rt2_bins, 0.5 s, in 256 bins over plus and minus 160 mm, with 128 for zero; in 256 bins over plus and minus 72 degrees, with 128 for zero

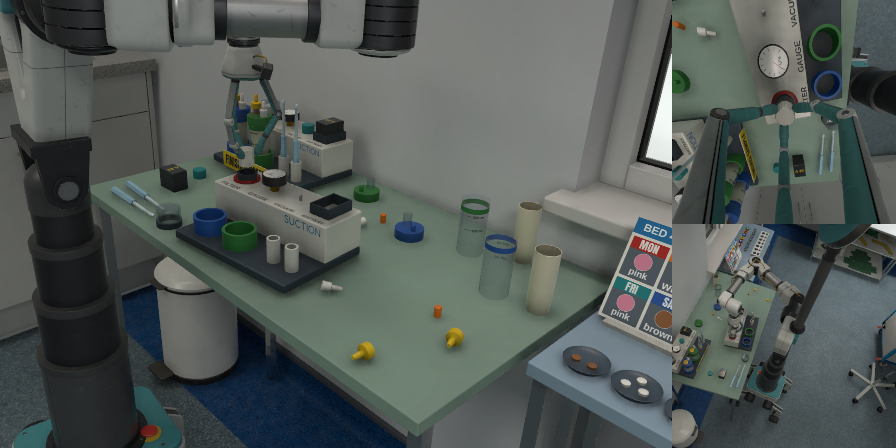R 358 -16 956, 0 -1 -100, -87 50 0, 26, tips 0 -18 199, 18 10 199, -17 10 199. Base. Camera -241 -1096 1394, 55 72 -44, 80 -59 3

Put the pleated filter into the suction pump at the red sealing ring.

0 128 128 127 128 128 128 238 128 128 128 128 128 128 128 128 128 128 128 128
